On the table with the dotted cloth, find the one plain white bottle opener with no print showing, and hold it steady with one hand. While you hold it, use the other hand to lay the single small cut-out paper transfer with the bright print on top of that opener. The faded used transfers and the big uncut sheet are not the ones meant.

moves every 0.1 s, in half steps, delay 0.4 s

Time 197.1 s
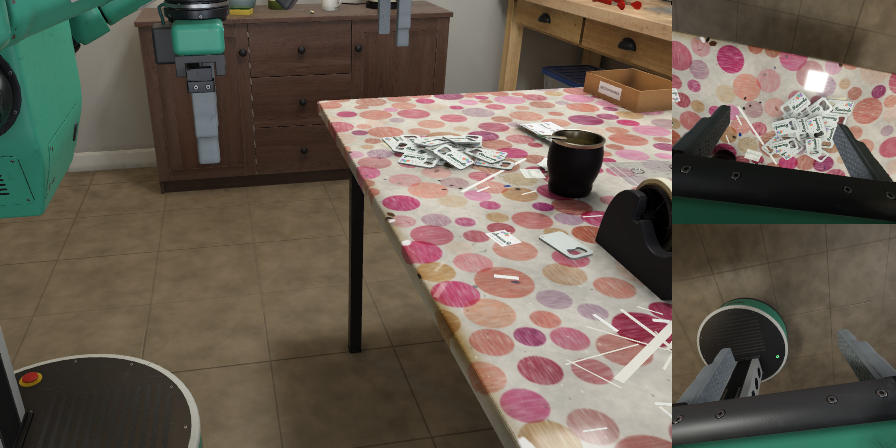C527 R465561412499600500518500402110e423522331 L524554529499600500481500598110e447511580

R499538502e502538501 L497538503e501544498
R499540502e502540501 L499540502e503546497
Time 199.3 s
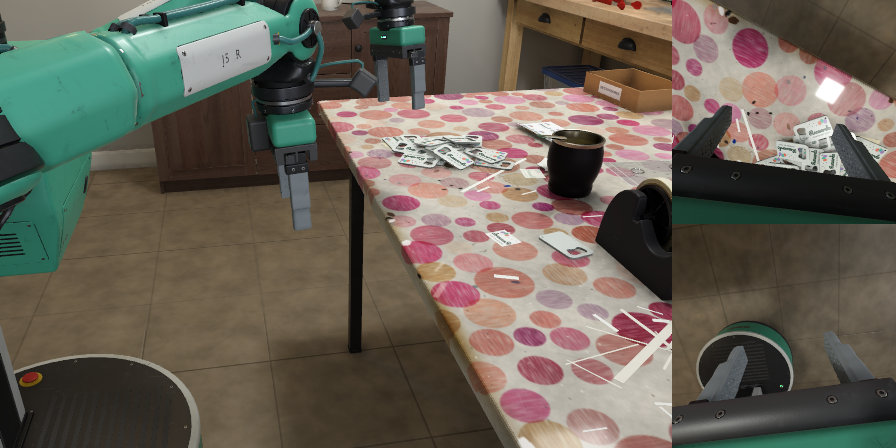C527 R492586426506600503525501403072e439532345 L529579520511599487451516586107e448535581

R593508550504492491500e556496563 L513510467480468495500
R594508552504492491489e557502567 L513510467480468495500
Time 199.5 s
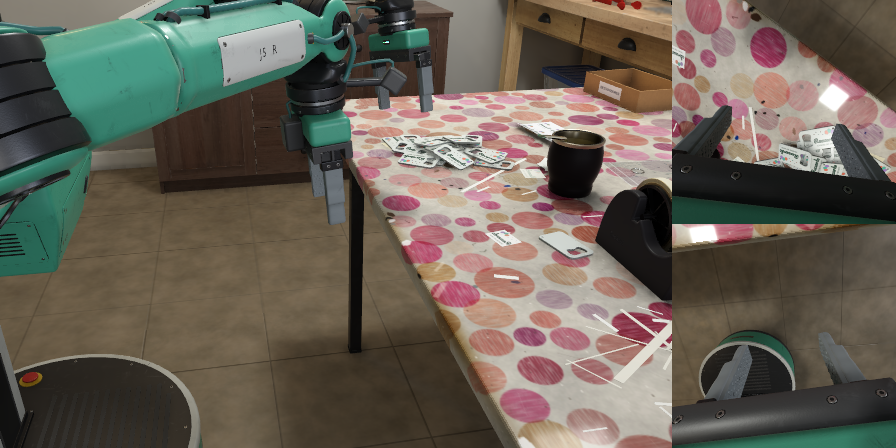C527 R500587430508600504526501403063e442531348 L530580517514598484443521580107e448535581

R594508552503494489500e555506567 L513510467478470496500
R593510550503494489492e553510568 L514512469477470498500
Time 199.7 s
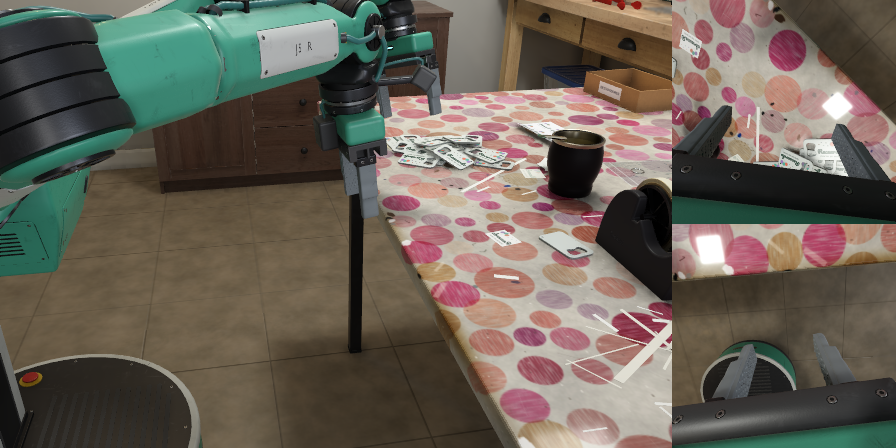C527 R513588436512599505529501404050e452529358 L533582512520596479432529568104e448536581

R593514550502494491500e552516572 L515512466477470498500
R589518547502496491497e552522572 L515512466477470498497
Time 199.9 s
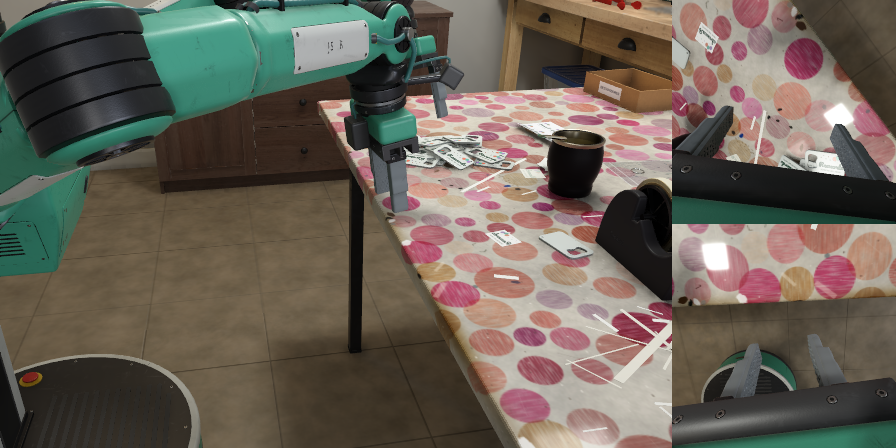C527 R520589440514599506531502405041e454529361 L534583509523594475427533559104e448537581

R584524545502496491500e547526570 L513510467477470498500
R578528540e545530568 L513510467475470501500
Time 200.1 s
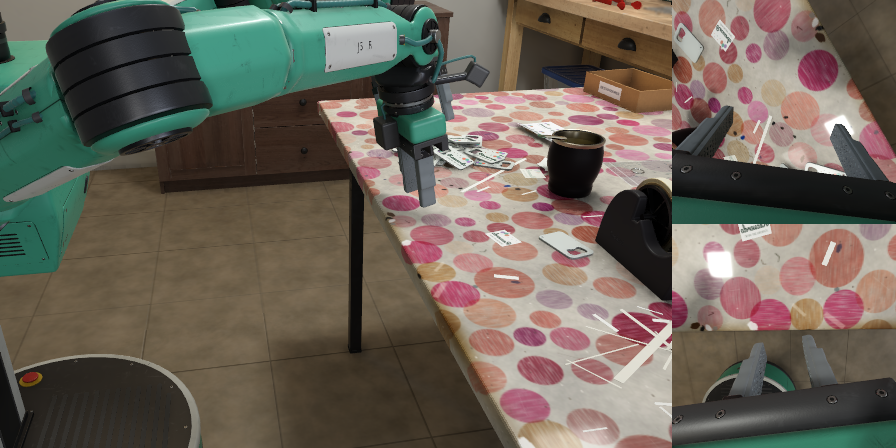C527 R530590445517598507533501406031e460529368 L536585506527592471421539548104e449538581

R574530539501498496500e541534569 L513510467475472501500
R564528536501498496500e537536564 L513510471477476500500
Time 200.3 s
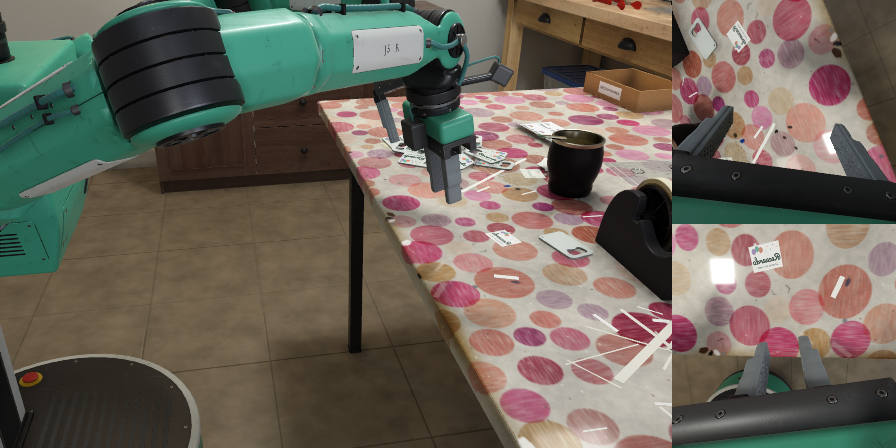C527 R543593452520598508535501406028e468532379 L538587501532588465416543532101e450540581

R549524527501498496500e528532552 L508508479482482501500
R532514516e519522536 L504502486488488501500
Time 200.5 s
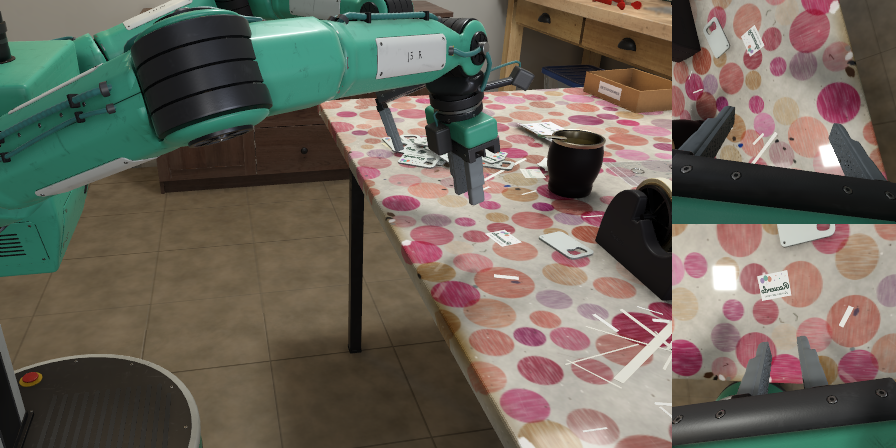C527 R551596456522597509536500407028e472534386 L540588498536585462413545518101e450540581

R515504508
hold
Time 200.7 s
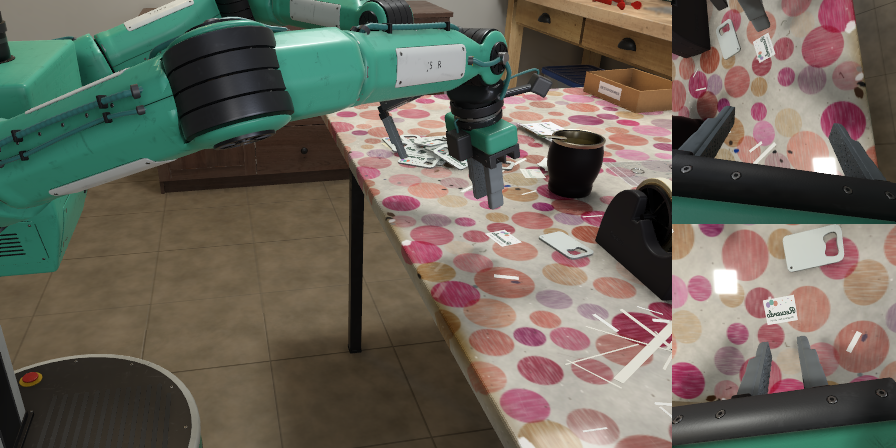C527 R558600460523597509537500407028e476538393 L542589494539582458411546506101e451541580

hold
hold
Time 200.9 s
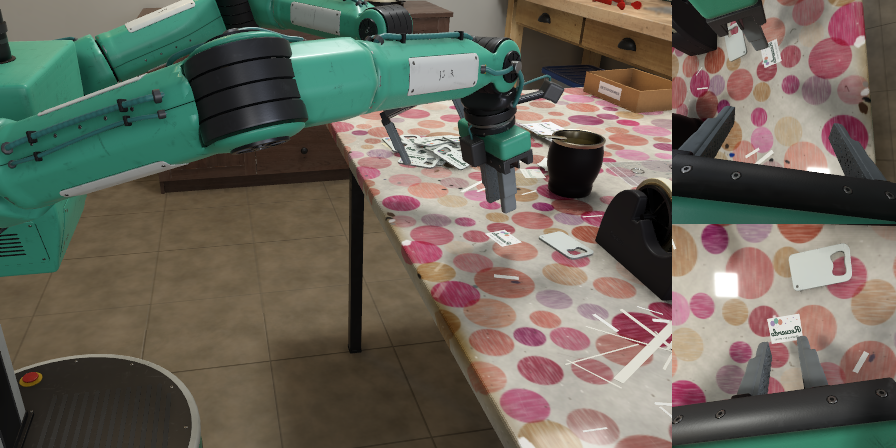C527 R562602462523597510538500407028e478540397 L543590493541580456411545499101e451542580

hold
hold
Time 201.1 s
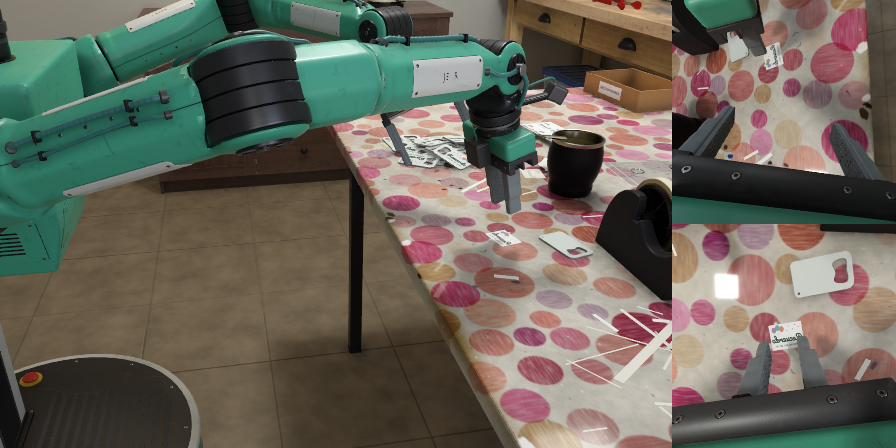C527 R563602462524597510538500407028e478540397 L542590492541580456411545499101e451542580

R496496499 L496496501
hold
R496496501
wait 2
